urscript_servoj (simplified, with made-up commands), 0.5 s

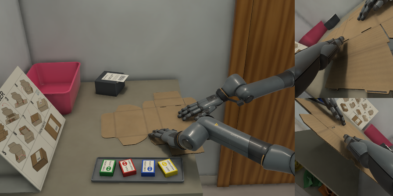R joints -8 27 -39 109 0 -37 21, 470 -84 748, 21 10 -97, 85 47 23, 28, tips 58 103 74, 33 142 97, 6 153 101, -22 143 98. L joints 3 27 -24 99 41 -42 -20, 551 147 749, 17 -14 -97, -74 63 -22, 28, tips 58 -103 74, 33 -142 97, 6 -153 101, -22 -144 97. Torso joints 673. Base. Camera 315 1142 1577, 27 -82 -50, -95 -30 -3
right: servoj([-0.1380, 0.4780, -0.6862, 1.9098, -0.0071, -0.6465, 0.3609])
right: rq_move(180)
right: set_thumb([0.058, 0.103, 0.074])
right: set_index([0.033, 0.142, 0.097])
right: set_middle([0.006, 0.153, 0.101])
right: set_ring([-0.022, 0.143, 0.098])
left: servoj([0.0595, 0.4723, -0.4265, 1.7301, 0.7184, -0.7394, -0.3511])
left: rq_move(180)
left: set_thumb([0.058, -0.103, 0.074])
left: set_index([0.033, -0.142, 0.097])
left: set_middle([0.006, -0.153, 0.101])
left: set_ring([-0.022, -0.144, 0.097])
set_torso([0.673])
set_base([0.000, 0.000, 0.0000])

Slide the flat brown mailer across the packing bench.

right: servoj([-0.3285, 0.5838, -0.6543, 2.0641, -0.0286, -0.5524, 0.3383])
right: rq_move(187)
right: set_middle([0.006, 0.151, 0.103])
right: set_ring([-0.022, 0.144, 0.097])
left: servoj([0.1275, 0.5512, -0.3520, 1.6785, 0.8906, -0.7910, -0.4331])
left: rq_move(187)
left: set_middle([0.006, -0.151, 0.104])
left: set_ring([-0.022, -0.144, 0.098])
set_base([0.000, 0.000, 0.0003])
